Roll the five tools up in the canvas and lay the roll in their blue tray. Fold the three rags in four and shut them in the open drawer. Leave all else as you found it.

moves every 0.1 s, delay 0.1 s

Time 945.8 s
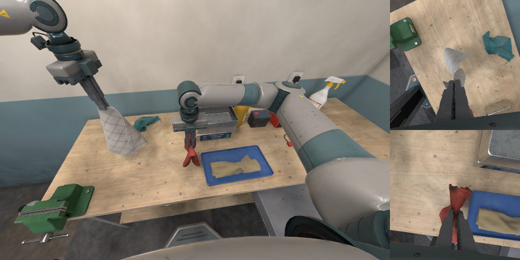C549 R495629340500600500599500514009e579570349 L416581349500600500512500599003e361510284 E492548

hold
hold
hold
hold
hold
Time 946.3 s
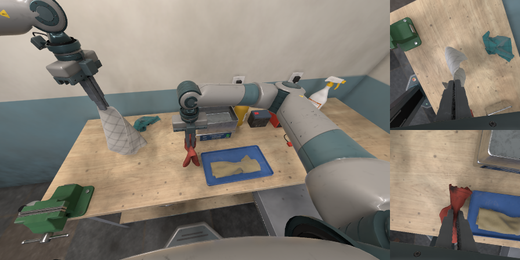C549 R495629340500600500599500514009e579570349 L416581349500600500512500599003e361510284 E492548

hold
hold
hold
hold
hold
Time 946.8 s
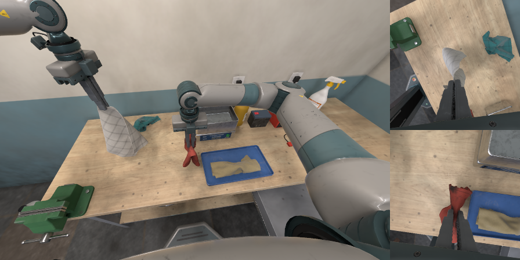C549 R495629340500600500599500514009e579570349 L416581349500600500512500599003e361510284 E492548

hold
hold
hold
hold
hold
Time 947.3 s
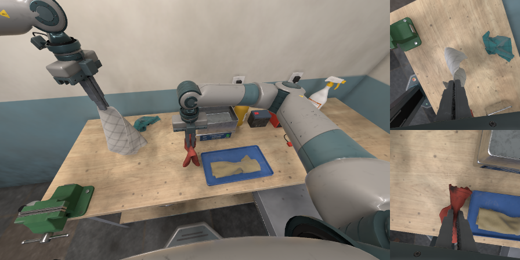C549 R495629340500600500599500514009e579570349 L416581349500600500512500599003e361510284 E492548

hold
hold
hold
hold
R513499500
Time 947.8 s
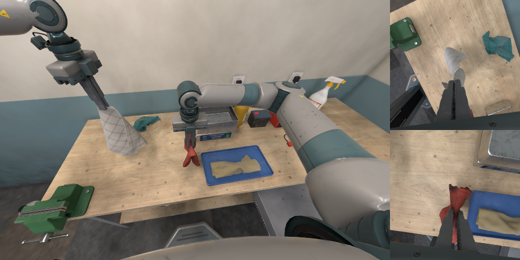C549 R495629340500600500599500514009e579570349 L416581349500600500512500599003e361510284 E492548

R525498501
R539498502
R547497502
R553497502
R557497503
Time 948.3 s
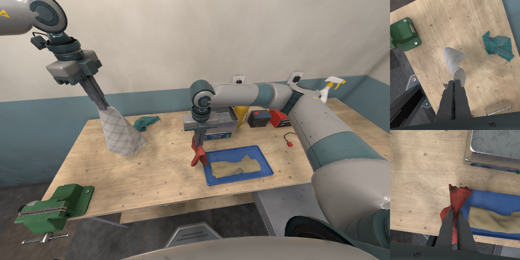C549 R507628341499600500599501514009e590570346 L416581349500600500512500599003e361510284 E492548

R560497503
R563497503
R565497503
R567498503500500499500
R567498503
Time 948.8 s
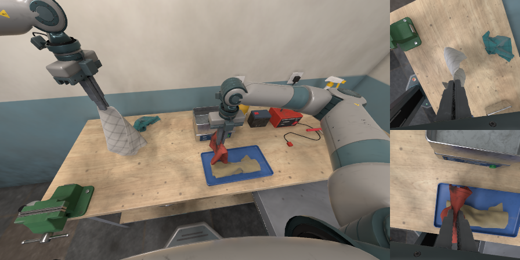C549 R532627343499600500599501514009e614569335 L415581349500600500512500599003e361510284 E492548

R566498502e553490458
R564498501
R562498501500501499500
R562500499
R561500498500500498500
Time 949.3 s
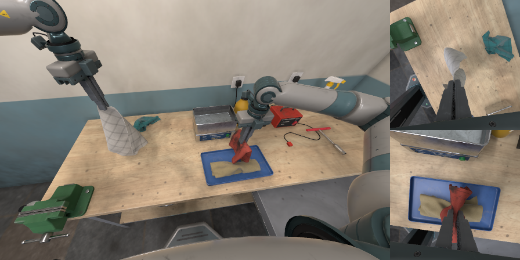C549 R559627344500600500599500514009e637565317 L415581349500600500512500599003e360510284 E492548

R562500496
R562500495501500497500
R563501493501500497500
R564502491501500496500
R564502490501500496500
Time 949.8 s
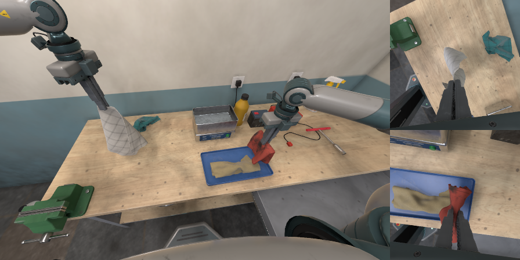C549 R585628343502600500599498514009e652562296 L415581349500600500512500599003e360510284 E492548

R564502489501500496500
R564502488501500496500
R564502488500500495500
R563502487500500495500
R562503486501500495500
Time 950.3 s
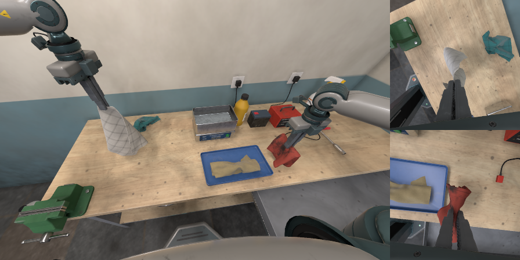C549 R612629339507600501599493514009e661558275 L415581350500600500512500599003e360510285 E492548

R562503485501500495500
R562503484501500494500
R561503484501500494500e505492464
R560503483501500494500e504493466
R559503481501500495500e503494464
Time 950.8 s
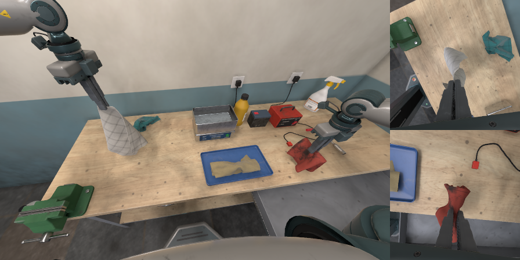C549 R637631333513599502598487514009e665552257 L415580350500600500512500599003e360510285 E492548

R559503479501500495500
R559505476501500494500
R559505473501500494500
R559505472501500493500
R559505471501500493500
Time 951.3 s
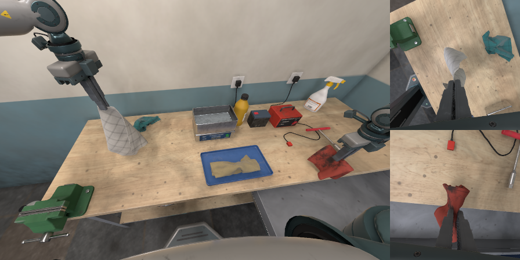C549 R662633324519598503597481514009e665549242 L415581350499600500512500599003e360510285 E492548

R558507470501500493500e497492473
R558507470501500493500e497494474
R557508471501500493500e497497477
R556508473501500493500
R555509474501500493500
